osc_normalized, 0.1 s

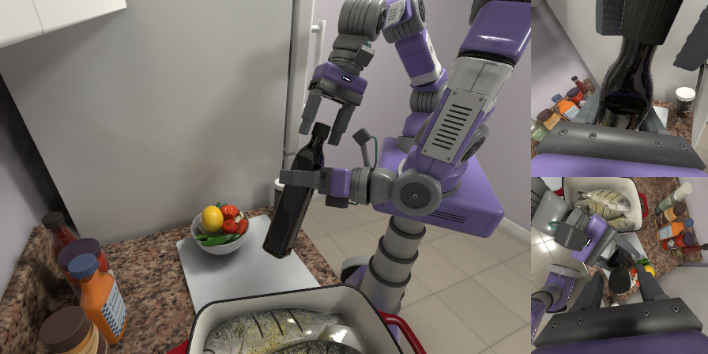R 297 383 358, 13 48 -87, 80 46 38, 58. L 332 428 271, 97 -12 -22, -21 -84 -50, 56. Camera 210 878 567, 32 -78 -54, -92 -39 2

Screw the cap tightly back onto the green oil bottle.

[-0.014, -0.046, 0.082, 0.000, 0.000, 0.000, -0.24, -0.002, -0.003, 0.000, -0.001, 0.007, 0.003, 0.00]
